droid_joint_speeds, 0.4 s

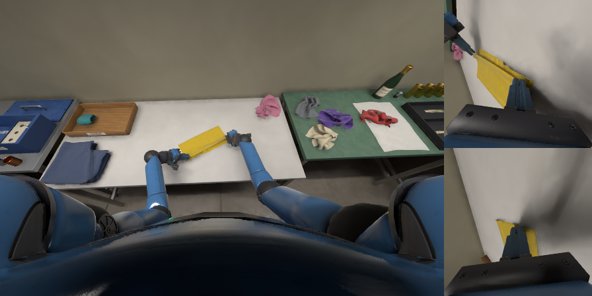R joints -12 19 61 22 -38 -121, 662 -39 32, 60 36 -71, -61 -36 -70, 2. L joints 22 4 80 45 -79 3, 512 218 31, 37 -60 -70, -37 60 -71, 2. Torso joints 752. Base. Head 0 60. Camera 97 0 861, 50 0 -87, 0 -100 0

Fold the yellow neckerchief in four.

[0.00, -0.01, -0.03, 0.02, 0.04, -0.02, 0.96, 0.00, -0.02, -0.01, 0.01, 0.03, -0.02, 1.00, 0.000, 0.000, 0.000, 0.000, 0.00, 0.00]
